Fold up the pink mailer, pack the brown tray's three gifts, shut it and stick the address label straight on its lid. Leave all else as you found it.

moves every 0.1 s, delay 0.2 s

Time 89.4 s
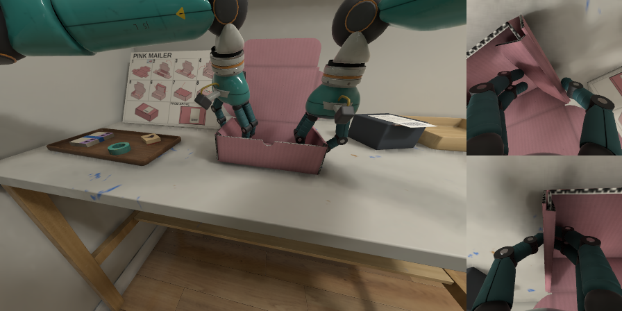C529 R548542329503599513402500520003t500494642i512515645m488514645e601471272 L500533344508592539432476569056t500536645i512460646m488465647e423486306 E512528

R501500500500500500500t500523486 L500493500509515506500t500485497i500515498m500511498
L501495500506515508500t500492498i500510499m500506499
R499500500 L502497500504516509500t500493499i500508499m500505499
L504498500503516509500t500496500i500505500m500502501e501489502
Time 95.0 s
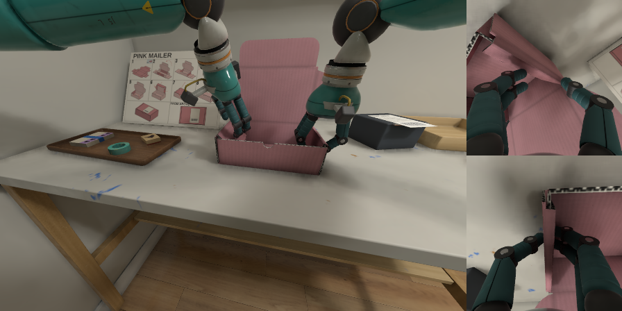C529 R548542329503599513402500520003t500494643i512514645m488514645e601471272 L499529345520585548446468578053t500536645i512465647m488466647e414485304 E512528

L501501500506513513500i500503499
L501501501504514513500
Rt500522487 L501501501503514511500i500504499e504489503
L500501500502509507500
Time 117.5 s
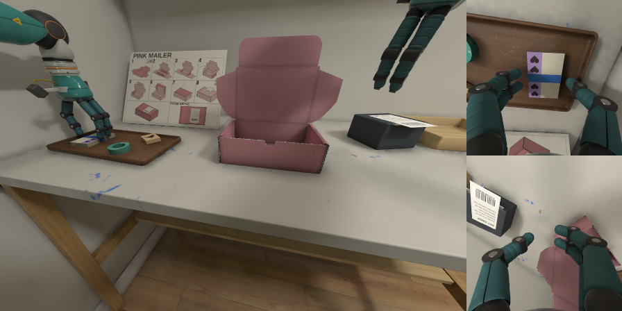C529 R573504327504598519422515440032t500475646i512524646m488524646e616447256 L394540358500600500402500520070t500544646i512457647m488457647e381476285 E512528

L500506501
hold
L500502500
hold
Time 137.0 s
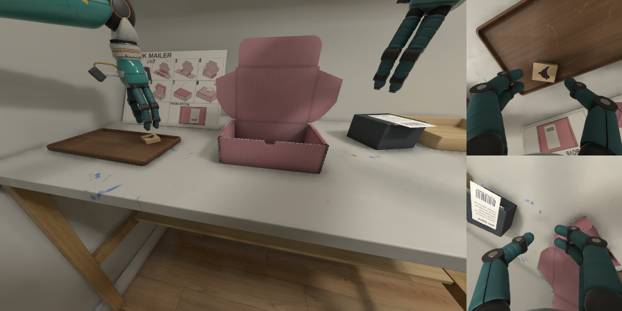C529 R573504327504598519422515440032t500475646i512524646m488524646e616447256 L437531357500600500426500567065t500542645i512460647m488459646e394473296 E512528

L501524501
L500521501
L500515500
L500510499
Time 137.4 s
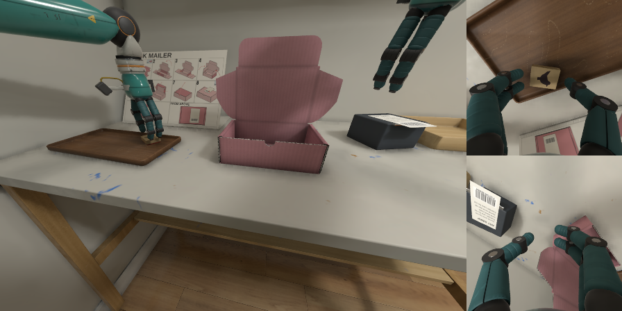C529 R573504327504598519422515440032t500475646i512524646m488524646e616447256 L438539357500600500425500566065t500542645i512460647m488459646e395477296 E512528

L500505500
hold
hold
Lt500496500i500504500m500504500
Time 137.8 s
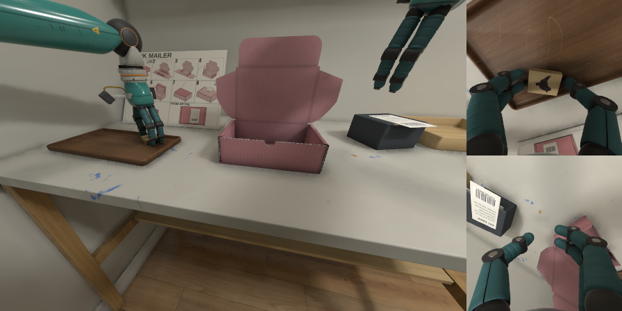C529 R573504327504598519422515440032t500475646i512524646m488524646e616447256 L437543357500600500425500566065t500542645i512460647m488459646e395479296 E512528

Lt500495500i500505500m500505500
Lt500495500i500505500m500505500
Lt500495500i500505500m500505500
Lt500495500i500505500m500505500
Lt500495500i500505500m500505500
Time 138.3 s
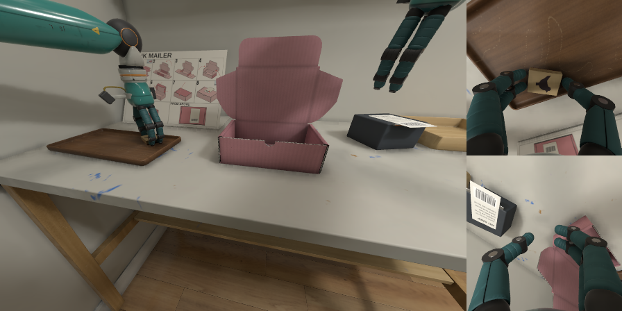C529 R573504327504598519422515440032t500475646i512524646m488524646e616447256 L437543357500600500425500566056t500537645i512464647m488464646e395479296 E512528

Lt500495500i500505500m500505500
Lt500501500i500505500m500499500
Lt500499500i500501500m500501500
Lt500494499i500503499m500504499
Lt500488497i500507498m500509498
Lt500485496i500510498m500511498
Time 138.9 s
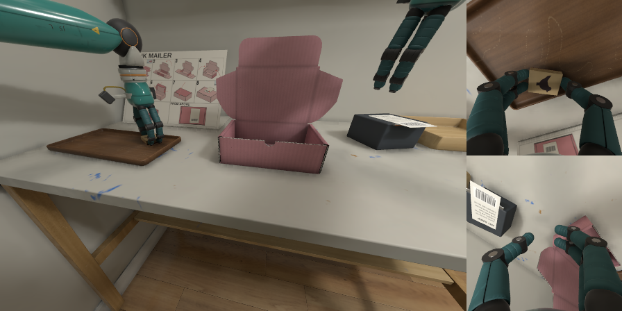C529 R573504327504598519422515440032t500475646i512524646m488524646e616447256 L437543357500600500425500566049t500534646i512470647m488467647e395479296 E512528

hold
Lt500487497i500510498
hold
hold
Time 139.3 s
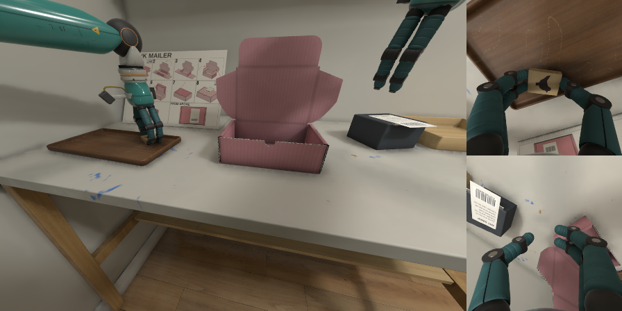C529 R573504327504598519422515440032t500475646i512524646m488524646e616447256 L437543357500600500425500566045t500531645i512470646m488468646e395479296 E512528

L501486500
L502472499
L508466496500498500500
L516470491500497500500
L529478485500495500500
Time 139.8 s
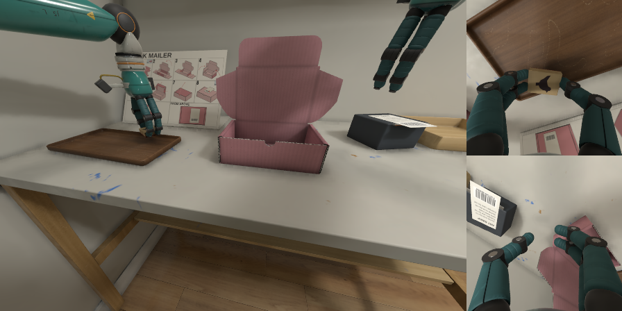C529 R573504327504598519422515440032t500475646i512524646m488524646e616447256 L438535357500600500425500566045t500531645i512470646m488468646e395476296 E512528

L540486479500493501500
L546491476499492501500
L546492477499492500500
L546493478500492500500
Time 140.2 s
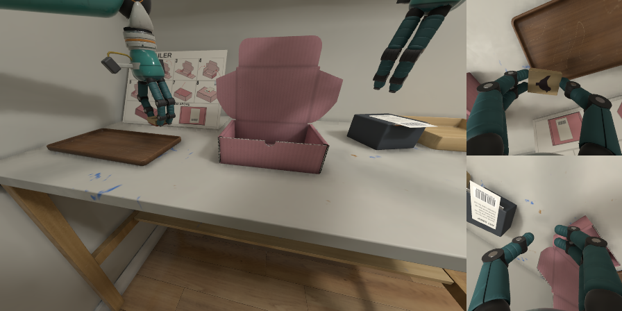C529 R573504327504598519422515440032t500475646i512524646m488524646e616447256 L452527350499600501419499559045t500531645i512470646m488468646e397473298 E512528

L547493479500491500500
L548495481500491500500
L549497484500492500500
L550500486499492500500
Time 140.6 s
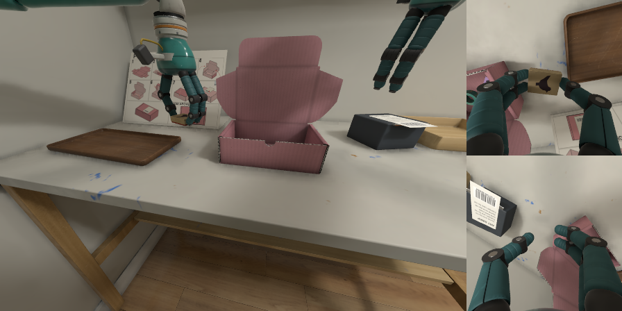C529 R573504327504598519422515440032t500475646i512524646m488524646e616447256 L470524341499600500413499550045t500531645i512470646m488468646e406474303 E512528

L550501488499491499500
L550501489500491499500
L551502489501492500500
L551502490501492500500
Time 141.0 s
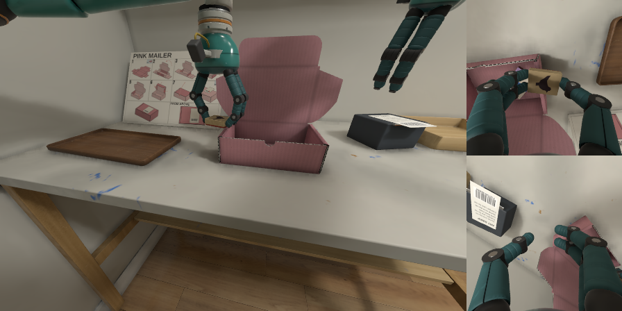C529 R573504327504598519422515440032t500475646i512524646m488524646e616447256 L494523334500600499407500536045t500531645i512470646m488468646e423476308 E512528

L551501490500492500500
L550501489500491500500
L547501490501492500500
L529501493501495499500
